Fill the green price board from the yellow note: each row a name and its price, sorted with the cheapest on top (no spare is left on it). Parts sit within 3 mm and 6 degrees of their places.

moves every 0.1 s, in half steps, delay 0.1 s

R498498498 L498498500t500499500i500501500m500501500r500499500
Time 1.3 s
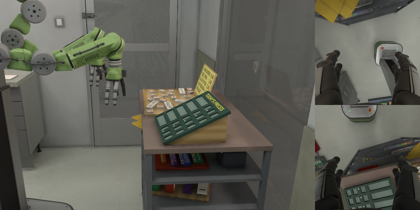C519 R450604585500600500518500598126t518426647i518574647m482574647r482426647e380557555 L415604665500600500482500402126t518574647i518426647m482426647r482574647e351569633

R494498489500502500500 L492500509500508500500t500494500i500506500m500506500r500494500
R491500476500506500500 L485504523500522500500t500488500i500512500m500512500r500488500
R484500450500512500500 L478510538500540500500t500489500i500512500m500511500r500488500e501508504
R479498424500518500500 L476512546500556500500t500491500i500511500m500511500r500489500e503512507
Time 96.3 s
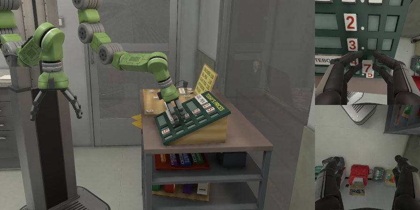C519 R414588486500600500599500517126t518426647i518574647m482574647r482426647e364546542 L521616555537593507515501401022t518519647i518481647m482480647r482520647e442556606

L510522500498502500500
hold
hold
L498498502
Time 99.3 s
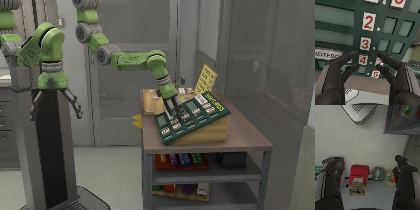C519 R414588486500600500599500517126t518426647i518574647m482574647r482426647e364546542 L519615568535594505530494405042t518529646i518471646m482472646r482529647e437559614

L484498619482446513500
L486498621484446512500
L486500621486446512500
L486502621486446512500
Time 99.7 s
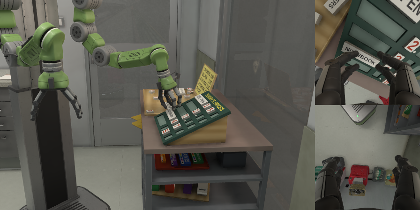C519 R414588487500600500599500517126t518426647i518574647m482574647r482426647e364546541 L516614592525597504563487423042t518529646i518471646m482472646r482529647e431561625

L488504620488444512500
L490506620490444512500
L492510622492444512500
L496514620492446512500
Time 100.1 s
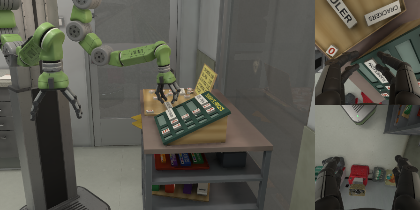C519 R414588487500600500599500517126t518426647i518574647m482574647r482426647e364546541 L513615616516599502588487454042t518529646i518471646m482472646r482529647e428562631

L500520620494446514500
L504526618494446514500
L507532606496450512500
L509540590498456510500
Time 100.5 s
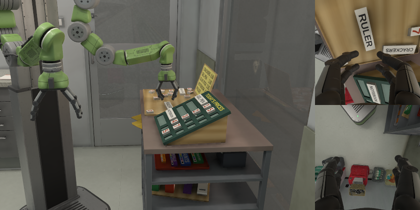C519 R414588487500600500599500517126t518426647i518574647m482574647r482426647e364546541 L513619640506600500599494491042t518529646i518471646m482472646r482529647e432562636

L508544562500470508500
L505544534500484504500
L500532512
L498514502
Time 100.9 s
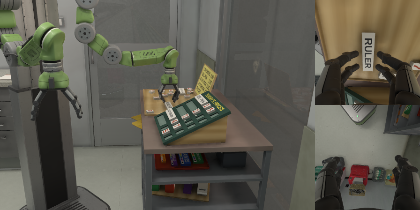C519 R414588487500600500599500517126t518426647i518574647m482574647r482426647e364546541 L514628654499600499599501514042t518529646i518471646m482472646r482529647e439563640

L498500500502500498500
hold
hold
L498510500
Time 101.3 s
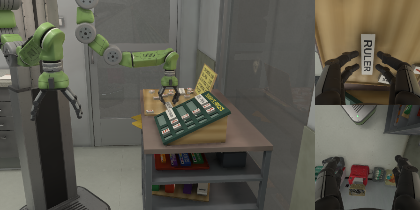C519 R414588487500600500599500517126t518426647i518574647m482574647r482426647e364546541 L514630654500600500599500514042t518529646i518471646m482472646r482529647e439563640

L498528500r500499500
L498530500t500496500i500505500m500504500r500495500
L498516500
L498504500t500496500m500504500r500496500
